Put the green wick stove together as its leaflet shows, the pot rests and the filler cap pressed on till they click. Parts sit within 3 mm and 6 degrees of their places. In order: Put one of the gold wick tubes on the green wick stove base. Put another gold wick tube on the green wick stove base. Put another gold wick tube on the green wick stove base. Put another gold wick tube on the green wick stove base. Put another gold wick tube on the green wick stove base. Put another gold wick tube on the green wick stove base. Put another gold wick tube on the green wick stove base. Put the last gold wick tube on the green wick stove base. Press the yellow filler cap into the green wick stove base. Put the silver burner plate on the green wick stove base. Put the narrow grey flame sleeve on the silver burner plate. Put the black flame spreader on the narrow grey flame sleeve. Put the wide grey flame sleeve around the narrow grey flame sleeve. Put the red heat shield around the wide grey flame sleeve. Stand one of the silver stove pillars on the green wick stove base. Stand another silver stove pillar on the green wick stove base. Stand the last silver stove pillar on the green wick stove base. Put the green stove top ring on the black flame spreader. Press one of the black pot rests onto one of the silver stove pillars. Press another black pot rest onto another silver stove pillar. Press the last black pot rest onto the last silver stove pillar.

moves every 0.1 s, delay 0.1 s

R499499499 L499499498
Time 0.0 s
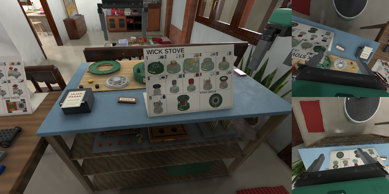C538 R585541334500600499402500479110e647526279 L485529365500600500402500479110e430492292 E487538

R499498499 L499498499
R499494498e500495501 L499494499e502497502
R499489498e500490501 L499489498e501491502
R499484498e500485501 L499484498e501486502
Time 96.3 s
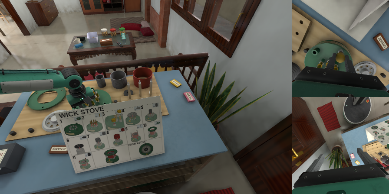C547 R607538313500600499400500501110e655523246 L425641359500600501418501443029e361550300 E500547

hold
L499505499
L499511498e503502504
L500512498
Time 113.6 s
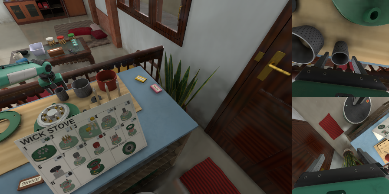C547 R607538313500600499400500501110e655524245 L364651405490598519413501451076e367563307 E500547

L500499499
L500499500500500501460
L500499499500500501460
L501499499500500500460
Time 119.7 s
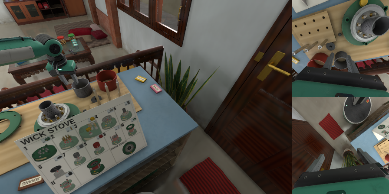C547 R607538313500600499400500501110e655524246 L408616387497600509400498498037e367542305 E500547

L525529532497516499500
L518536524497515500500e533521530
L512541515497514500500
L505539506498509500500
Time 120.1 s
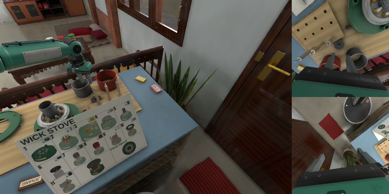C547 R607538313500600499400500501110e655524245 L419630399500600503402499521037e380551317 E500547

L500536500500504500500
L498534498
L499533498e509517507
L499528499500500500500
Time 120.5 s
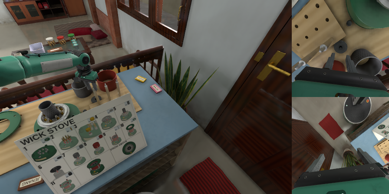C547 R607538313500600499400500501110e656524245 L420648400500600501404500527037e384559320 E500547

L499522499
L499514499
L500507499
hold
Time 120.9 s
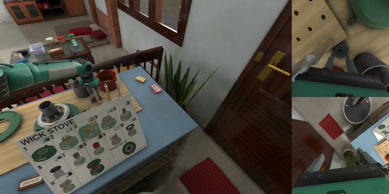C547 R607538313500600499400500501110e655524245 L419655400500600501404500527037e385563321 E500547

hold
hold
L499505500
L499512500
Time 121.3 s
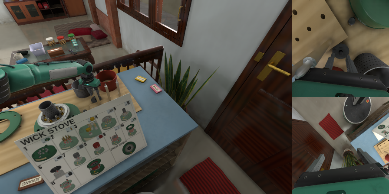C547 R607538313500600499400500501110e655524245 L419655401500600501404500527037e385564321 E500547

L500516499
L500517499
L499513499
L499507499
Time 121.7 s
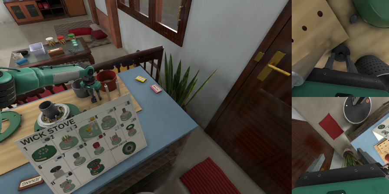C547 R607538313500600499400500501110e655524245 L420663401500600501404500527037e387568322 E500547

L499502499
hold
L500499499500500500464
hold
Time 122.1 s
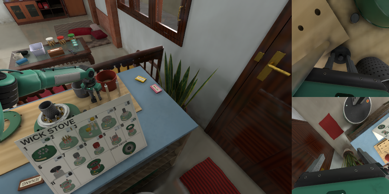C547 R607538313500600499400500501110e655524245 L419664401500600501404500527022e388569322 E500547

hold
hold
L500498499
L500491499
L500481499e499488501
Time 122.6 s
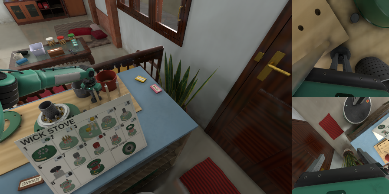C547 R607538313500600499400500501110e655524245 L420664401500600501404500527015e387568321 E500547

L500468499
L499460498
L498457497500498500500
L496460494500495500500
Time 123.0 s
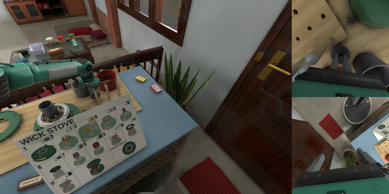C547 R607538313500600499400500501110e655524245 L419649401500600502404499527015e383559320 E500547

L488461486500490500500e483477488
L481460477500486499500e474473479
L475461469500484499500
L472464464500483499500
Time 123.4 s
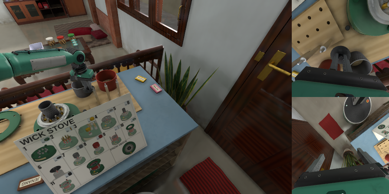C547 R607538313500600499400500501110e655524245 L412631392500600502400500508015e372548310 E500547

L471468462499483500500
L470470462499483500500
L469472462499483500500e471489461
L468474460499483499500e472491458
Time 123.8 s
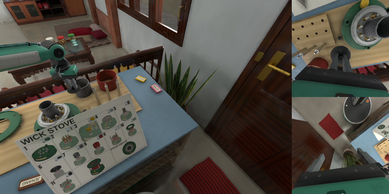C547 R607538313500600499400500501110e655524245 L401619378500600502401500485015e357543294 E500547

L468476458499483499500
L468480458499484500500
L470486463500486500500
L474493469500488500500
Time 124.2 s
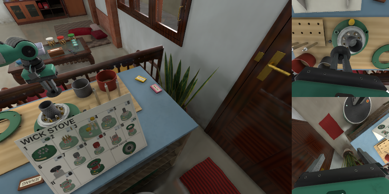C547 R607538313500600499400500501110e655524246 L388610362500600502407501462015e346543275 E500547

L483503478499491500500
L491509488499494500500
L497510495
L500506498500499500500
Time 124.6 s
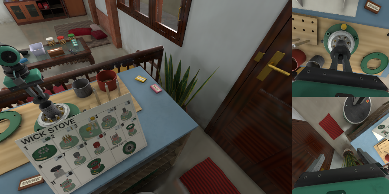C547 R607538313500600499400500501110e656523246 L381613354500600501413501451015e343546268 E500547

L500502498
hold
hold
hold
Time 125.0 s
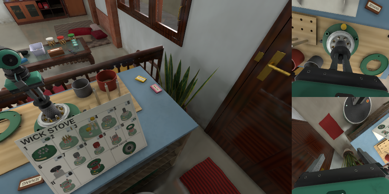C547 R607538313500600499400500501110e655524246 L381614354500600501413501451015e343547268 E500547

hold
hold
L501499499
hold
hold
L501498499
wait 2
L500505499
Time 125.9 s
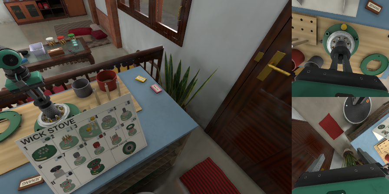C547 R607538313500600499400500501110e655524246 L381614354500600501413501451015e343547268 E500547

L500511498
L500512498e502499505
L500509498
L500506499
